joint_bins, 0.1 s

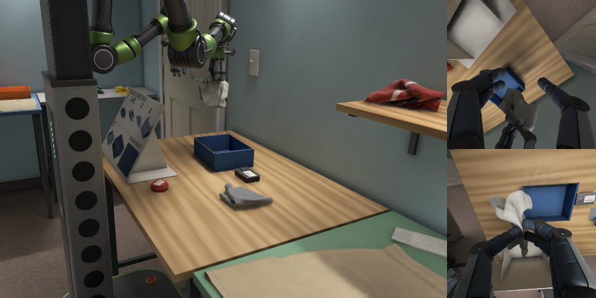R joints -40 24 87 28 -82 137, 481 188 312, 0 0 -100, -5 -100 0, 0, tips 0 -8 142, 12 9 145, -12 8 144. L joints 9 -16 138 -20 -87 -154, 376 309 337, 0 0 -100, 76 66 0, 54, tips 0 36 146, 12 -35 147, -12 -35 146. Torso joints 818. Base. Camera -278 -1198 537, 48 82 -32, 87 -50 3

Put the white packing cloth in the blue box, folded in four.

126 129 121 128 134 127 0 128 128 128 128 128 128 128 128 128 128 128 128 128 128 128 111 128 128 128 128 128 128 128 128 128 128 128 128 128
